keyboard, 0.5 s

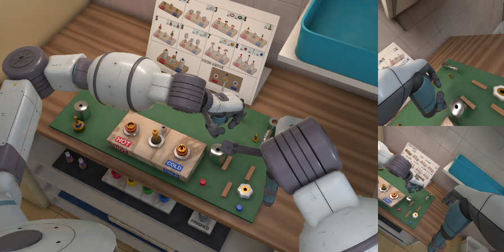R 169 678 403, 0 100 0, 39 0 92, 119, tips 21 -14 152, 30 130 154, 6 130 155. L 95 941 687, 2 100 0, -79 1 -61, 3, tips 24 -41 133, 27 -75 135, 9 -54 93. Base. Camera 1043, -1 80 60, 100 1 0

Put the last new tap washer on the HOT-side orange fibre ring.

L> d71 f12 w22 k1 q19 j1
